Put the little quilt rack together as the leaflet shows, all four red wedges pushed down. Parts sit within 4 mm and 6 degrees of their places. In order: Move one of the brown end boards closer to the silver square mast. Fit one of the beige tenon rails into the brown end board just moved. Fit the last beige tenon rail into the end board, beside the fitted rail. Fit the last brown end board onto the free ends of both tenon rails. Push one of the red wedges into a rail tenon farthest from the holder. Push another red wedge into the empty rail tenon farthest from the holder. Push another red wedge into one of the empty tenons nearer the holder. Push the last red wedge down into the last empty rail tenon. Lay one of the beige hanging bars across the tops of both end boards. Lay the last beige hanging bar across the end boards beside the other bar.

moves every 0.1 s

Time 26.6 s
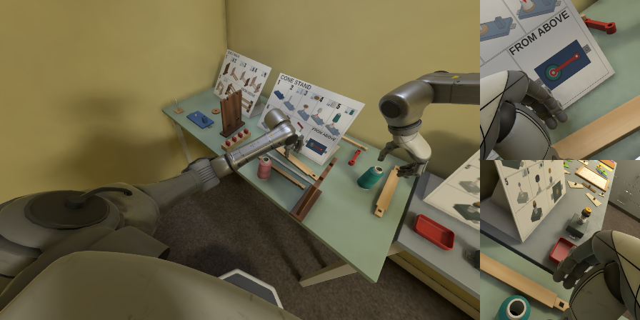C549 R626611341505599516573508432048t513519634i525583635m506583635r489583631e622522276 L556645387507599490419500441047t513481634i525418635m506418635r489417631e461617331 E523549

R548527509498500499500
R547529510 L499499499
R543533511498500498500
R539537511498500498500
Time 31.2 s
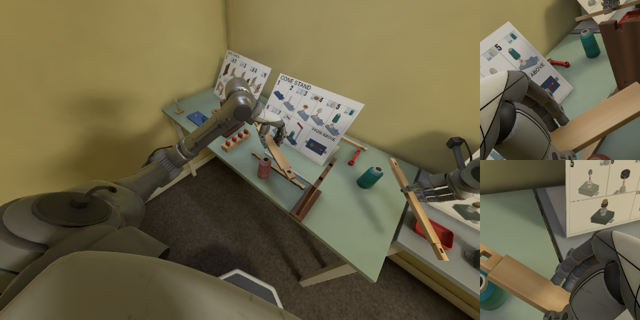C549 R633621320465589528594533511030t515528634i525575635m507575634r489574631e644526231 L523609366507599489404504473030t515471634i525425635m507425634r489425632e429611337 E523549

R457498466505472491500t502529490r500495499 L470460477499504505500t502469489m499508498
R453505470502474487500t502529490e499495492 L471463479499503504500t502469489r500506498
R450510477498476485500t502529490 L475469483t502469489
R448513483496478483500t502529490 L480476487t502469489e487485506
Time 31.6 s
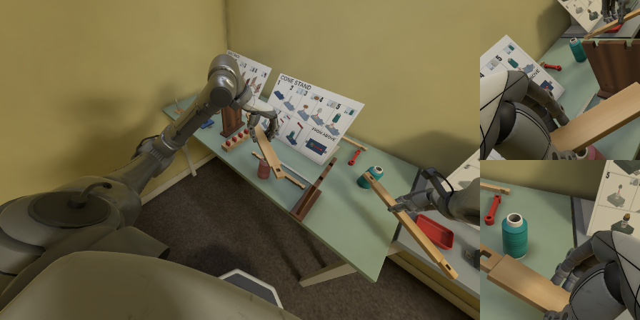C549 R614624308474595518587515546030t515528634i525575635m507575634r489575631e644524226 L512595357503599489403500477030t515472634i525425635m506425635r489426631e423603341 E523549

R449517489493480482500t502529490 L488486493t502469489r500505499e490489504
R450519494491482481500t502529490r500494498 L495495497t502469489e495494502
R457519501490484483500t502529490 Lt502469489
R466517506491487485500t502529490 Lt502469489
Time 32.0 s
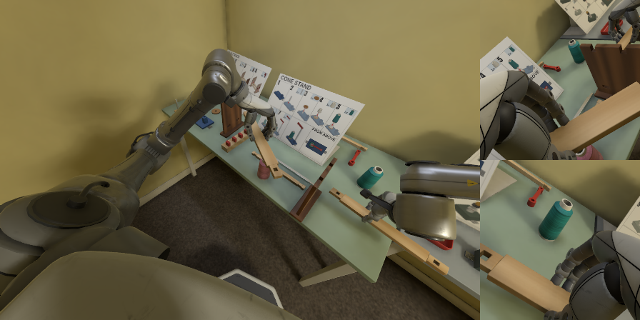C549 R596632306497600502575501566030t515528634i525575635m507575634r489574631e639527251 L511593356503599488403500477030t515472634i525425635m506425635r488425631e421601342 E523549

R477514507494492490500t502529490 Lt502469489
R485510507497497496500t502529490 Lt501469489
R493505504t502529490 Lt501469489
R498502501499500500500t502529490 Lt501469489
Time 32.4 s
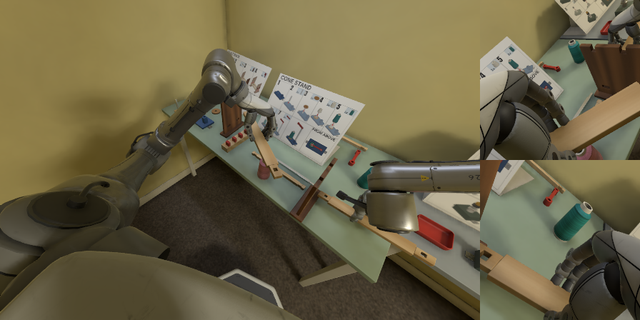C549 R591636308504600498572499570030t515528634i525574635m507575634r489574631e633531265 L510593356503599488403500477030t515472634i525425635m506425635r488425631e421601342 E523549

Rt502529490 Lt501469489
Rt502529490 Lt501469489
Rt502529490 Lt501469489
Rt502529490 Lt501469489
R501499499t502529490 Lt501469489
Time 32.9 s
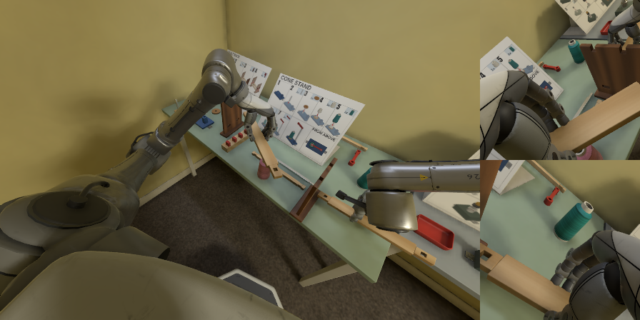C549 R591636309504600497572499570030t515528634i525574635m507575634r489574631e633532266 L510593356503599488403500477030t515472634i525425635m506425635r488425631e421601342 E523549

Rt502529490 Lt501469489
R501499499t502529490 Lt501469489
Rt502529490 Lt501469489
Rt502529490r501495499 Lt501470489
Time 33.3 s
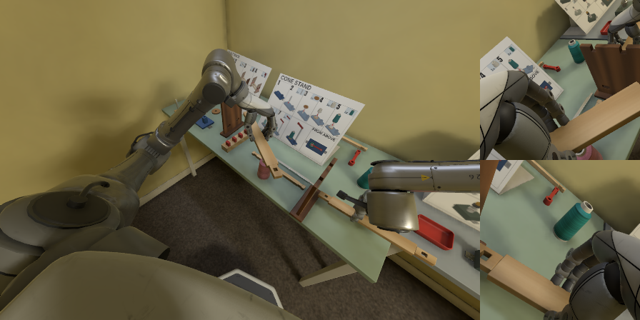C549 R592636309504600497572499570030t515528634i525574635m507575634r489574631e633531265 L510593356503599488403500477030t515472634i525425635m506425635r488425631e420601342 E523549

Rt502529490 Lt501470489
R498498501t502529490 Lt501470489
R495498504t502529490 Lt501470489
R493498505499500500500t502529490 Lt501470489r501506498
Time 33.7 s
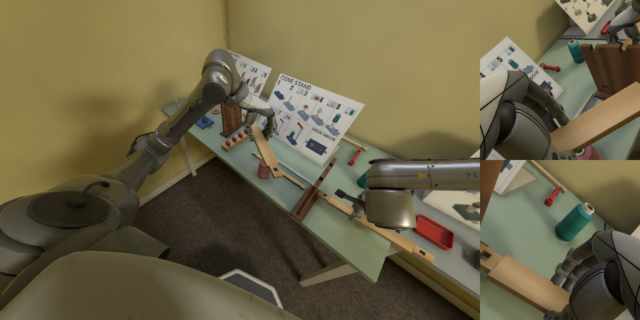C549 R591636310504600497572499570030t515528634i525574635m507575634r489575631e632531266 L510593356503599488403500477030t515471634i525425635m506425635r489425631e420601342 E523549

R494499504t502529490 Lt500470489
R496499502t502529490 Lt500470489
Rt502529490 Lt500470489
R499498499t502529490 Lt500470489r500505498
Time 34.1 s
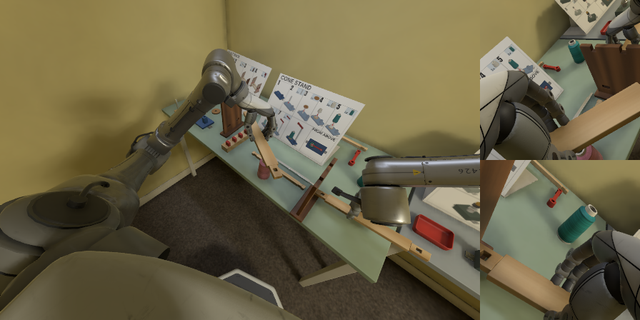C549 R589636311504600496572500570030t515528634i525574635m507575634r489575631e631532268 L510593356503599488403500477030t515472634i525425635m506425635r489425631e421601342 E523549

R499497499t502529490 Lt500470489
R498497499t502529490 Lt500470490
Rt502529490 Lt500470490r500504499
R499500499501499501500t502529490 Lt500470489
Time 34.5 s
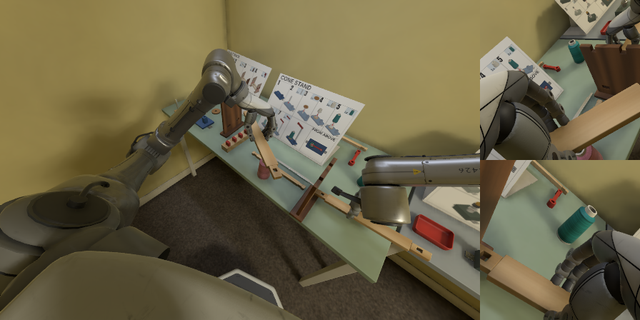C549 R589635311503600497572500570030t515528634i525575635m507575634r489575631e631531268 L510593356503599488403500477030t515472634i525425635m506425635r489425631e421601342 E523549

R500503501503498503500t502529490i498483496 Lt500470489
R501506502505497505500t502529490 Lt500470490
R502509504506496506500t502529490 Lt500470490
R502508503505496505500t502529490i498483495 Lt500470490
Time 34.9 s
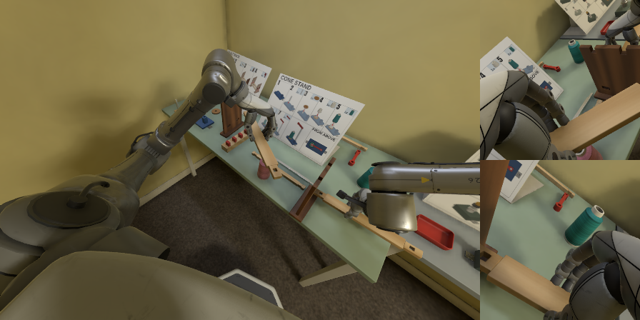C549 R589638312497600502569500572030t515528634i525575635m507575634r489575631e634534264 L510593356503599488403500477030t515472634i525425635m506425635r489425631e421601342 E523549

Rt502529490m499491497 Lt500470490
Rt502529490 Lt500470489
R500499499501500500500t502529490 Lt500470489
R500499499t502529490 Lt500470490
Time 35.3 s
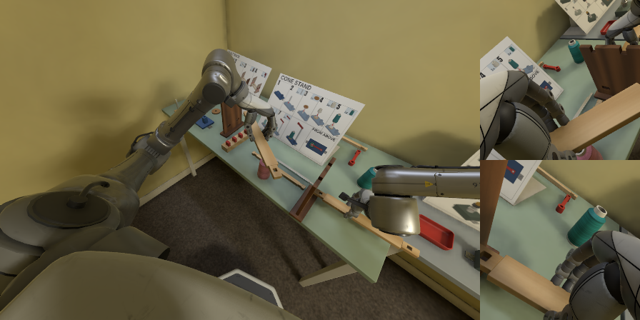C549 R589639313495600505567500574030t515528634i525574635m506575634r489574631e635535262 L510593356503599488403500477030t515472634i525425635m506425635r489425631e421601342 E523549

Rt502529490 Lt500470490
R498499502501499500500t502529490 Lt500470489m500508498
R495501505502498501500t502529490 Lt500470489
R493502507503498502500t502529490 Lt500470490
